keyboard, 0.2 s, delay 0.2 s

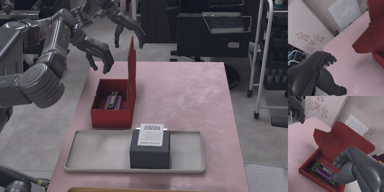R -175 722 1328, 2 99 13, 100 -2 0, 19, tips 16 30 125, 21 63 126, 4 64 125, -12 64 122, -27 66 109. L -81 752 1566, 1 100 0, -100 1 6, 83, tips 15 2 124, 21 -96 126, 4 -96 125, -12 -96 122, -28 -96 106. Base. Camera 908, -1 54 84, 100 3 0

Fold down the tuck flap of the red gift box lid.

R> d9 r41 s11 k2 e1 l1 x15 thumb 1 3 0 index 0 -3 0 middle 0 -3 0 ring 0 -3 0 little 0 -2 0 L> a16 f9 s29 x22 thumb 0 -18 1 index 0 9 1 middle 0 3 0
